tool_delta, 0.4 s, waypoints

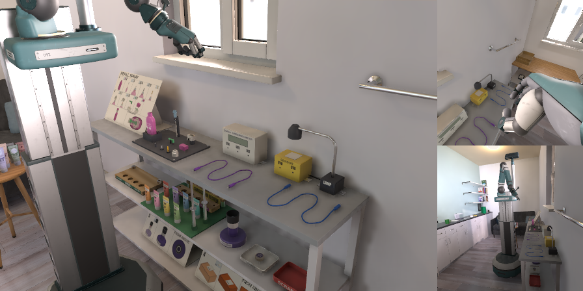R -87 190 1139, 27 86 42, 77 7 -63, 14, tips 17 27 106, 17 68 108, 6 44 74. Base. Camera 674, -1 40 92, 100 3 0

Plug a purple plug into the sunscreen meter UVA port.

R499501499500500500499t500499500i500500500m500500500 B414496551
